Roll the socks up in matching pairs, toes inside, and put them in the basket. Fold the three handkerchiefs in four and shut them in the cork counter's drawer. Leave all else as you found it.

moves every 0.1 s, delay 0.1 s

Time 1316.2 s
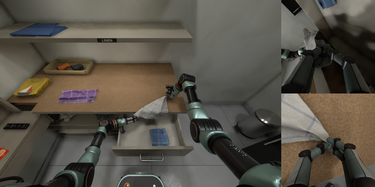C548 R554663392474593526508475597000t500494643i512506646m488503644e565608297 L490685355588524542455572552000t500504646i512497647m488496648e438631261 E500548

R500498502m500518501
R500500501t500489501i500508501m500510501
R500501500t500491501m500503500
R500501500 L501499500
R500501500t500492502
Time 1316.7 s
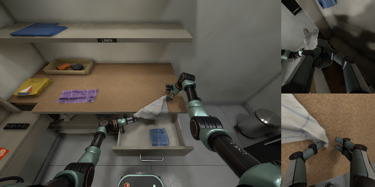C548 R554662394474593526508475597035t500475644i512526647m488526647e565606299 L490685355587524542455572552000t500504646i512497647m488496648e439631261 E500548

R500502501
hold
hold
R500503499
Rt500496502
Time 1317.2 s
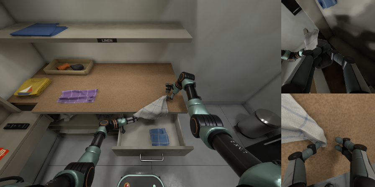C548 R555662395474593526508475597038t500471645i512526647m488526646e565604300 L490685355587524542455572552000t500504646i512497647m488496648e439631262 E500548

hold
Rt500497502
R501503498t500498501
R503502499
R506501500
R508499500t500499500
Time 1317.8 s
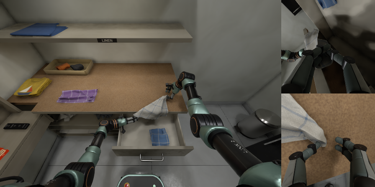C548 R555662395474593526508476597038t500471646i512526647m488526646e565604301 L490685355588524542455572552000t500504646i512497647m488496648e439631262 E500548

R509498500
R507497500
R507494499501500501500t500501500
R508491496503501503500t500502500
R510489495504501505500t500503499
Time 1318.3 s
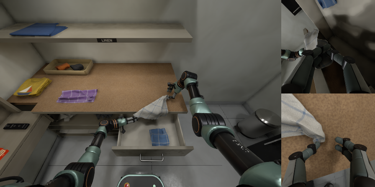C548 R559660395473593526508475596039t500470646i512526647m488526646e568605299 L490685355587524542455572552000t500504646i512497647m488496648e439631261 E500548

R511489494504501506500
R511488495504501506500
R510489495504502507500
R510488495504502507500
R510489495504501506500
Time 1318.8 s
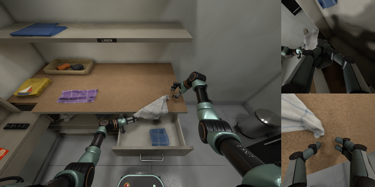C548 R564655393464587534514469594036t500473645i512526647m488526646e575609294 L490685355588524542455572552000t500504646i512497647m488496648e438631261 E500548

R508490496504501505500
hold
hold
L499499499
hold
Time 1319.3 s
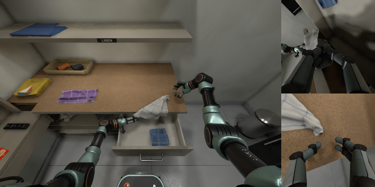C548 R567652392460583538517466593036t500473645i512526647m488526646e578610291 L490685355587524542455572552000t500504646i512497647m488496648e438631261 E500548

R502497493502501501500t500492500i500507500m500508500
R505494481507504504500t500484500i500516500m500516500
R508492471511507507500t500481500i500519500m500519500
R508491466513507509500
R508491467513507509500
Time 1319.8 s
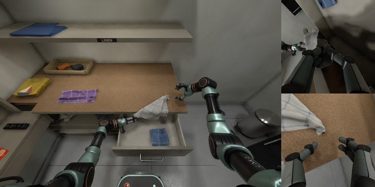C548 R568650386458578547524459588062t500460645i512539647m488539647e584617280 L490685355588524542455572552000t500504646i512497647m488496648e439631261 E500548

R508491469512507508500
R505494472512504506500
R501499479511496500500
R498503485511491495500
R497504488511489493500
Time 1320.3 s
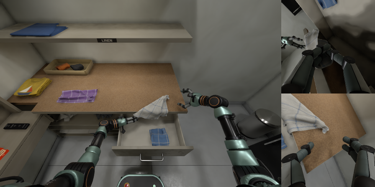C548 R571647372454560565531442575076t500453645i512546647m488546646e598622254 L490685355588524542455572552000t500504646i512497647m488496648e438631262 E500548

R497505488511489493500
R498505488511489493500
R498505487511489493500
R498504488510489493500
R497504488510489493500
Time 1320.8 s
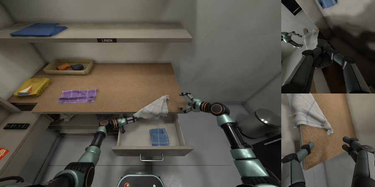C548 R570650366449554567511427567076t500453645i512546647m488546646e600622247 L490685355587524542455572552000t500504646i512497647m488496648e438631262 E500548

R498505488511489493500
R498505487511489493500
R498505487511489493500
R497504488511489493500
R497504488511489493500
